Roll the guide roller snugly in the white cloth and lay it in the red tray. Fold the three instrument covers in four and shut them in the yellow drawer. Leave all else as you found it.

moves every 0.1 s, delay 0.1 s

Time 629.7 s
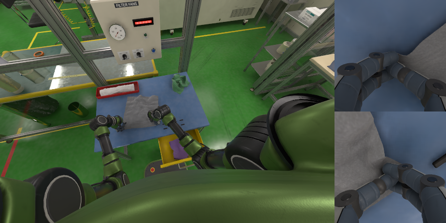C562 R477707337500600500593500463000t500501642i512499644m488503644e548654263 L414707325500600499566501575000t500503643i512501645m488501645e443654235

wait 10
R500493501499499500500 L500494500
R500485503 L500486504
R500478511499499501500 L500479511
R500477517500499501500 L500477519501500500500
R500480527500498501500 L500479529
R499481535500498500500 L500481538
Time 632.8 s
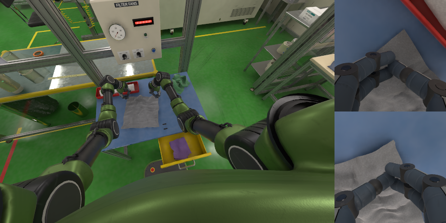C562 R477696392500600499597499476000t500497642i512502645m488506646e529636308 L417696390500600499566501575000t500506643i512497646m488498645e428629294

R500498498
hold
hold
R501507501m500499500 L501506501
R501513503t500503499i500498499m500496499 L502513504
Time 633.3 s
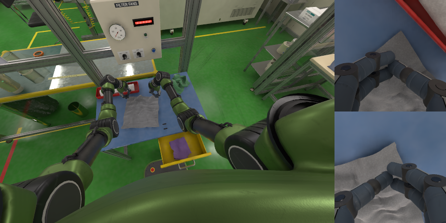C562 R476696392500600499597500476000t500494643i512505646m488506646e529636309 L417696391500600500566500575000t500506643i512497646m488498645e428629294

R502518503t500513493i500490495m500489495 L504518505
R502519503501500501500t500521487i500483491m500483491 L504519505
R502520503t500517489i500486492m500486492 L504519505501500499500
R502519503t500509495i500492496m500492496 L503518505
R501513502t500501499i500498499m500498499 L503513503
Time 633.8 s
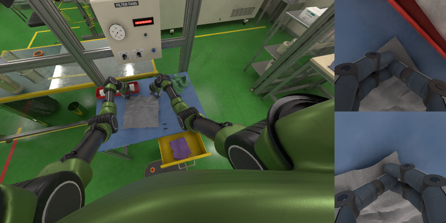C562 R477705394499600500597500476000t500500640i512502644m488502644e528634311 L418705393500600500566500575000t500506643i512497646m488498645e427624299

Rt500495503i500503502m500503502 L502506501
Rt500505498i500494498m500496498 Li500501500
Rt500515492i500486493m500488494 Lt500500501
Rt500519489i500482491m500484492
R501499499t500518490i500483491m500485492
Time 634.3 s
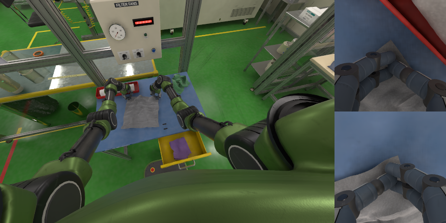C562 R477706394499600500597501476000t500501640i512501645m488502644e528634312 L418707394501600500566499575000t500505644i512498646m488497646e427622301

Ri500483491
hold
R501499500 L501498498
Rt500517490i500483491
hold
R501499499
Rt500517490i500482490
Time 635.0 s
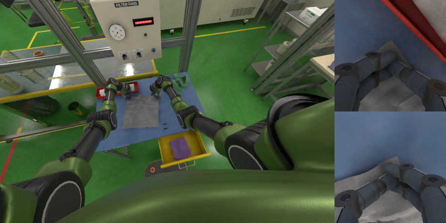C562 R477707395499600500597501476000t500502641i512501645m488503644e528633312 L418706394501600500566499575000t500505644i512497646m488497646e427622301

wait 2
L501499498
R501501499 L501500498
L501501498
R501502499 L501502498
R500502499 L501502498t500497499i500505499m500503499
R500503499 L501502498t500490495i500511496m500509496
R500503499 Lt500483490i500516492m500514493
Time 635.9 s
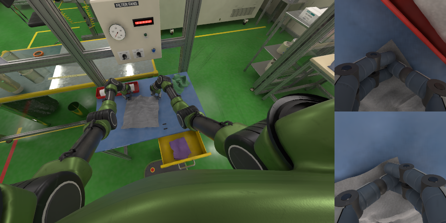C562 R477707395499600500597501476000t500502641i512501645m488503644e528633313 L418707394500600501566499575000t500505644i512499646m488498645e426621302

L501502498
Ri500483491 Lt500484491m500513493
Lt500485492i500513493
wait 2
R500503500 L499501498
R499502502 L496501497
R498502505 L493501497
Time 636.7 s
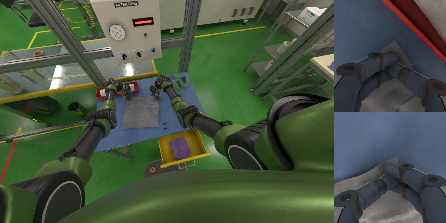C562 R477707396499600500597501476000t500502641i512501645m488503644e528633314 L418707395500600501566499575000t500503642i512501645m488500645e426621303

R498502506500501500500i500483491 L490501496m500512494
R498501507 L489501496
R498501507 L489501496499500500500
R498502507499500499500 L490501496
R498502507 L490501496
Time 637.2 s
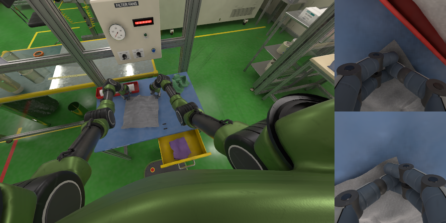C562 R476707399499600500597501475000t500502641i512501645m488503644e526629317 L414707394501600500566499575000t500503642i512501645m488501644e424619303

R498501505 L492501496
R499501502 L494501496
hold
hold
hold
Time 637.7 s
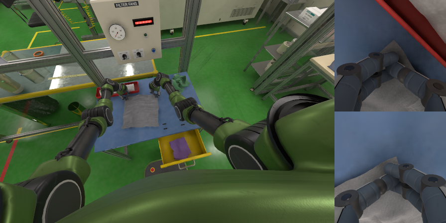C562 R475707401500600500597500475000t500502641i512501645m488503644e525626320 L411707394501600500566500575000t500503642i512501645m488501644e422618304

hold
R501499499 L501499497e500495502
R501493498e499489502 L501492497e500489502
R501485498e499481502 L501484497e500480502
R501478498e499475502 L500477497e500474503
R501478498e499475503 L501477497e500475503
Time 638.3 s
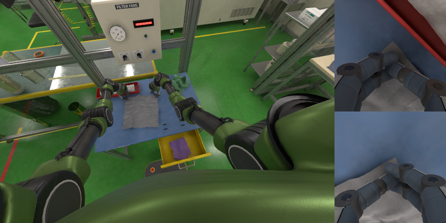C562 R475708400500600499597500475000t500503641i512501645m488503644e525626319 L412708393501600500566500575000t500502642i512501645m488500645e423618303

Re499482503 Le500482503
hold
Rt500511494i500487494m500490495 Lt500490496i500507496m500508496
Rt500505497i500493496m500495497 Lt500497499i500502499m500502499
Rt500499500i500497499m500499500 Lt500503502i500497501m500497501
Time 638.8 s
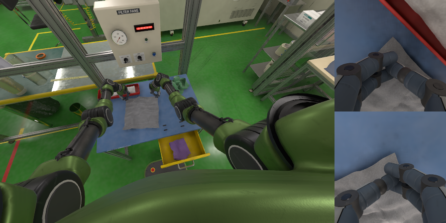C562 R475708400500600499597500475000t500502641i512502646m488504645e525626320 L412708393501600500566500575000t500503643i512500645m488500645e423618303

Rt500495502i500501500m500503501 Lt500503501
R501498498t500495502i500501500 Li500498500
R501497495501496500500t500493502i500503501m500505501 L501496495500498501500t500504500i500496500m500497500
R501495491502489500500t500483504i500514502m500513502 L501494492500495501500t500514502i500486502m500486502
R501493487502482500500t500472503i500525502m500523502 L501493488500493501500t500525502i500478501m500478501
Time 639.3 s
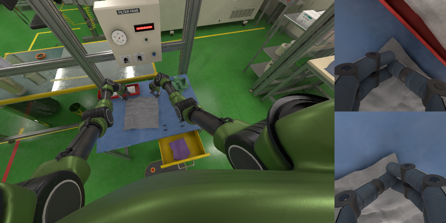C562 R475707399500600501598500481003t500491644i512509647m488512647e526627318 L411707392500600500564500577004t500512645i512491647m488491647e424621301

R501492484502479500500t500472501i500527500m500523500 L502492486500492500500t500525502i500474501m500474501
R502491484502478500500t500481500i500518499 L502491485500491500500
R502492483502477501500t500491500m500508499 L501491486500491500500t500507500
R501492484502477501500 L501492486500491500500i500496499
R501493484502477500500 L501493487500491501500
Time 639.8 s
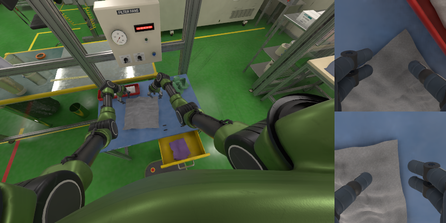C562 R476704393499600504599500511047t500468645i512531647m488531647e527631315 L412704387500600500555500584046t500532646i512469647m488469647e427632291

R501494484502477500500 L502494486500491501500m500500499
R501495484502477499500t500501500i500499500m500499500 L503495485500490500500
R501497483501477499500 L503496484500490500500
R500498483501477499500 L503497484500489500500
R500499484501477499500 L503498484500489500500i500501500
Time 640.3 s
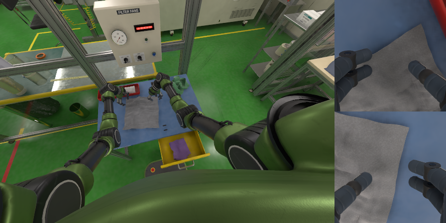C562 R476703387499600506590499543046t500468645i512531647m488531647e527633313 L412703381500600500542501591046t500532646i512469646m488469646e430638283

R500500484501477499500 L504499484500488500500
R500501484501477499500 L504499484500488500500
R500501484501477498500 L504498484500488500500
R500501484501477498500 L504499484500489500500
R500500484501477499500 L504499484500489500500
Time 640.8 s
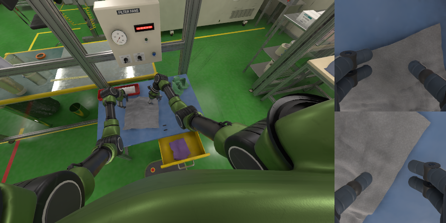C562 R475704381498600507571496570046t500468645i512531647m488531647e526633312 L414702375500600500526500597045t500532646i512470646m488469646e432643275

R500501484501478499500 L504500484500489501500
R500502485501478499500 L504501485500489501500
R500503485501477498500 L504503485500490500500
R501504486501477498500 L503504486500491500500
R501505486501477498500 L503505486500492500500
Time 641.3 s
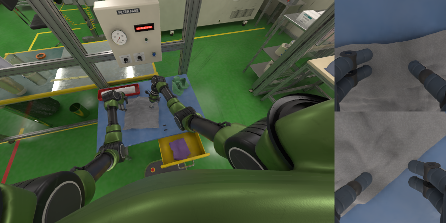C562 R475705375497600509542493591046t500468645i512531647m488531647e524634310 L415704369500600500510501599045t500532646i512470646m488469646e435647268

R501505486500477498500 L503505487500492500500
R501506486500477498500 L504506487500492500500
R501506486500477498500 L504506488500492500500
R502506486500477498500 L504506488500492500500
R502506486501477498500 L503506488500492500500
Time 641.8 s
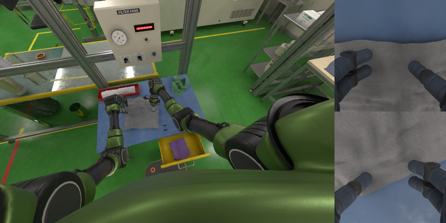C562 R475708370497600508512492599046t500468645i512531647m488531647e522634309 L416706364500600500500500600045t500532646i512470646m488469646e437649263

R502504488501482498500 L503505489500493500500
R501502492500489499500
R500500496500495499500
hold
hold
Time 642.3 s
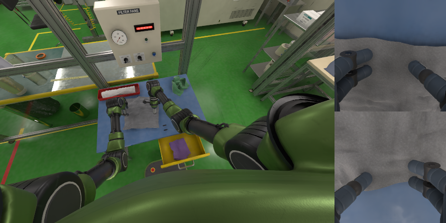C562 R475709367498600508495492600046t500468645i512531647m488531647e521634308 L417707362500600499493501600045t500532646i512470646m488469646e438650260

hold
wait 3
L500499500
hold
hold
hold
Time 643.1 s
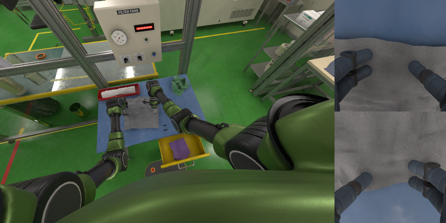C562 R476709367498600508496492600046t500468645i512531647m488531647e521634308 L417707362500600499494501600045t500532646i512470646m488469646e438650260

hold
R501503499499500500500 L501504499
R501506499497500500500 L502508498
R501509500496500499500 L502511498
R501509500496500499500 L502512498
R501510500496500499500 L502512499
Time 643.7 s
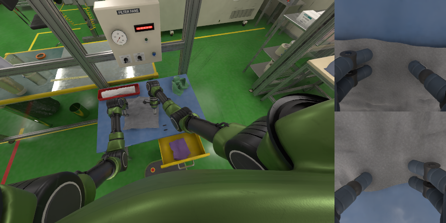C562 R476711367499600505496495600046t500468645i512531647m488531647e519631311 L417710362500600499493501600045t500532646i512470646m488469646e438650260

R501509499496500499500 L502512499501500501500
L502508499
hold
hold
hold
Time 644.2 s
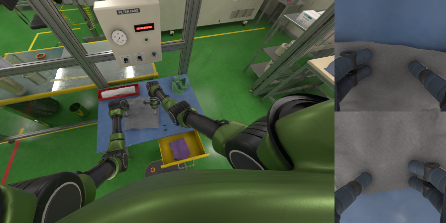C562 R476714367500600501495499600046t500468645i512531647m488531647e517627315 L418714362499600500493500600045t500532646i512470646m488469646e438650260

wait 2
R501500499
R501501499 L501501499
R501502499 L501502499
L501503499
L500504499
Lt500499500i500499501m500500501
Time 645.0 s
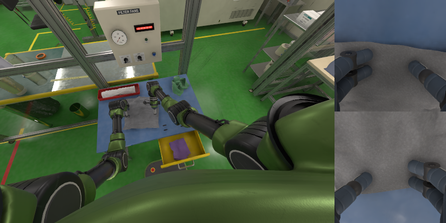C562 R476714368500600501496499600045t500468645i512530647m488530647e517626316 L417714362499600500494500600045t500532646i512470646m488470646e438650260

hold
hold
Rt500505501i500494500m500495500 L501503499t500495500i500504501m500504501
R501501498t500504500 Lt500495500i500505500m500505500
Rt500505500m500495500 Lt500495500
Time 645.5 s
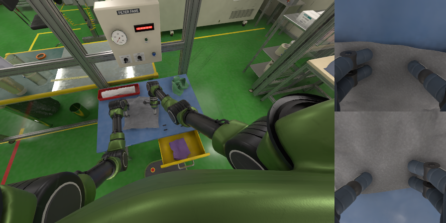C562 R475714368500600501496499600042t500470645i512528647m488529647e517626316 L417714362499600500493500600042t500529646i512471647m488470647e438650261

R501502499t500505500i500494500m500495500 L500502499t500495500i500505500m500505500
Rt500505500i500494500m500495500 Lt500495500i500505500m500505500
Rt500505500m500495500 Lt500495500
Rt500505500i500494500m500495500 Lt500495500i500505500m500504500
Rt500504500i500494500m500495500 Lt500495500i500504500m500504500
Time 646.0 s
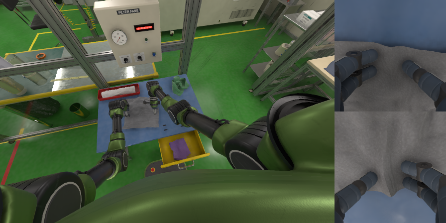C562 R475714368500600501496499600028t500476645i512520647m488522646e517626316 L417714362499600500493500600029t500523646i512477646m488477646e438650260

Rt500504500m500495500 L501503499t500495500i500504500m500504500
Rt500504500i500494500m500495500 Lt500494500i500504501m500504501
Rt500504500i500495500m500495500 L501502498t500494500i500504501m500504501
Rt500504500i500495500m500495500 Lt500494500i500504500m500504500
Rt500504500i500495500m500495500 Lt500494500i500505500m500505500
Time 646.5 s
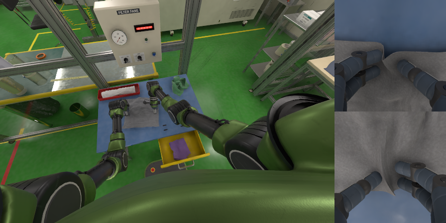C562 R475714368500600501496499600015t500482645i512513647m488515646e517626316 L417714362499600500493500600016t500516646i512483647m488481647e438650260

Rt500504501i500495500m500495500 Lt500494500i500505500m500505500
Rt500504501i500495500m500496500 Lt500494500i500505500m500505500
Rt500504500i500495500m500496500 Lt500494500i500505500m500505500
Rt500505500i500495500m500495500 Lt500494500i500505500m500505500
Rt500505500i500495500 Lt500494500i500505500m500505500
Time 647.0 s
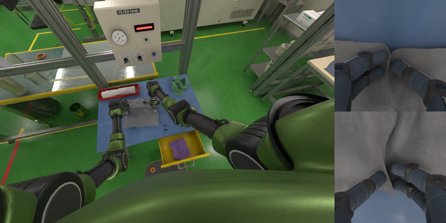C562 R475714368500600501496499600003t500488645i512506647m488509646e517626316 L417714362499600501493499600003t500508646i512490647m488487647e438650260

Ri500494500m500495500 Lt500493499i500505500m500506500
Rt500499500m500494500 Li500506500m500506500
Lt500497498i500507499m500506499
Rt500506498i500494498m500495498 Lt500497498i500502499m500507499
Rt500516493i500489494m500490494 Lt500492497i500506498m500505498
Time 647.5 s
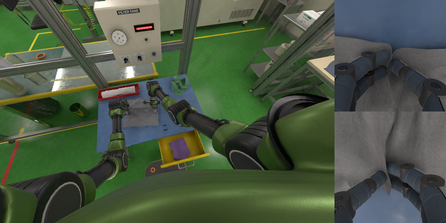C562 R475714368499600501496499600000t500487646i512503648m488504648e517626316 L417714362499600501493499600000t500508647i512492648m488491648e438650260

R501502497t500524488i500483490m500485491 Lt500483492i500512495m500511495
Rt500526486i500481489m500482490 L500503499t500475486i500519491m500517491
Lt500473484i500521489m500520490
R501502498 L501502498m500519490
hold
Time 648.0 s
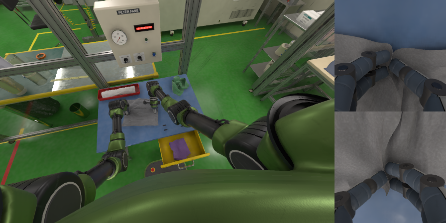C562 R475714367500600501496499600000t500489645i512502647m488505647e517626316 L417714362499600500493499600000t500507647i512492648m488492647e438650260

hold
hold
L500503498
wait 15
R501500498e499495502 L500500498e499497502
R501494498e499489502 L500493498e499490502
R501485498e499481502 L500485499e499482502
R501478499e499475502 L501478499e499476502
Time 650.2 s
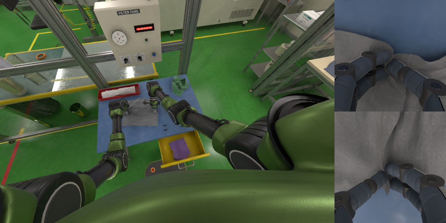C562 R476715367500600501496499600000t500490645i512502647m488504646e517627315 L418715361499600500493500600000t500504645i512493647m488493647e438651259

R502478498e499476502 L501478499e499477502
R502486498t500522488e499483502 Le499485502
Re499491502
R501498499
hold
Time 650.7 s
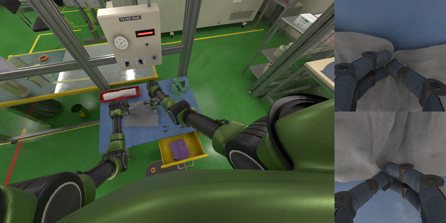C562 R476715367500600501495499600000t500491645i512502647m488503646e517626316 L417715362499600500493500600000t500504645i512493647m488493647e438650260

hold
hold
hold
hold
R501493498506500501500 L501492499502501500500
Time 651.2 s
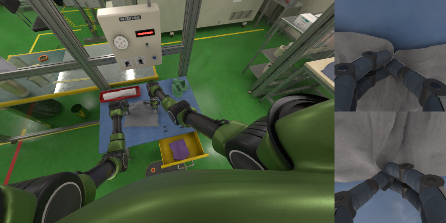C562 R476715367500600501495499600000t500491645i512502647m488503646e517626315 L417715362499600500493500600000t500504645i512493647m488493647e438650260

R501486498511500503500 L500486498505501501500
R502480496516500504500 L500479498507502501500
R503476495517500504500 L500477497508502502500
R503475496518500504500 L500475498508502502500
R503475498518500504500 L500476499508502502500
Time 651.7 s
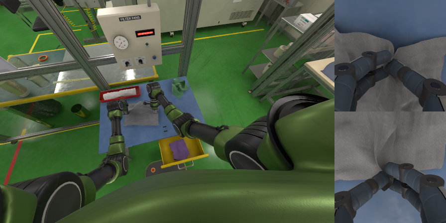C562 R476707367495597523496477597000t500491645i512502647m488503646e525640300 L417706362497599510496490599000t500504645i512493647m488493647e439651255

R502474500517500504500 L499474501508502502500
R502473500516500504500 L500473501508501502500
R501471501516500504500 L500471502509500502500
R502471501516500504500 L500471502509500502500
R501472503515500504500 L500471503509500502500
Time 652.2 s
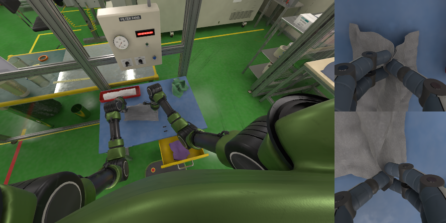C562 R476696368490590543498457590000t500491645i512502646m488503646e531647288 L417696363495598521498479598000t500504645i512493647m488493647e440653249

R501473504515500504500 L499472505508500502500
R500476509513500503500 L499475509508500502500
R500479513511500502500 L499479513508500502500
R500484518508500502500 L499483518508500502500
R499487521 L498486521507500502500
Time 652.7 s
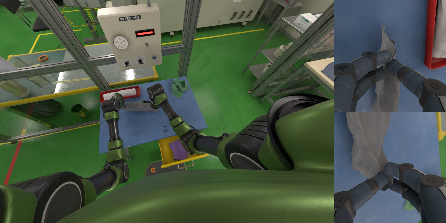C562 R476687372486580558500442581000t500491645i512501646m488503646e533648285 L416686367492594532498468595000t500504645i512493647m488493647e440653249

R499491517503500501500 L499491517505500501500
R499495510
R500498503 L500498503
R501498499501500500500
hold
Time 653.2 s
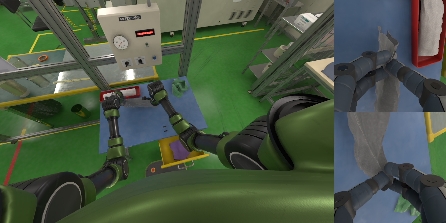C562 R476684377485579560500439580000t500491645i512501646m488503646e532647287 L416684372492593536499464593000t500504645i512493647m488493647e440652252

R501499499
L501499499
hold
hold
hold
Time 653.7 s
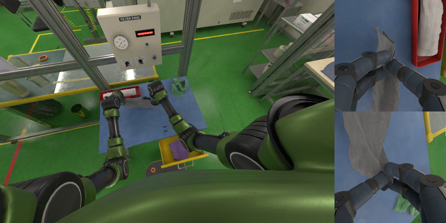C562 R476684377485578560500439579000t500491645i512501646m488503646e532647287 L416684372492593536499464593000t500504645i512493647m488493647e440652252

hold
hold
hold
hold
hold
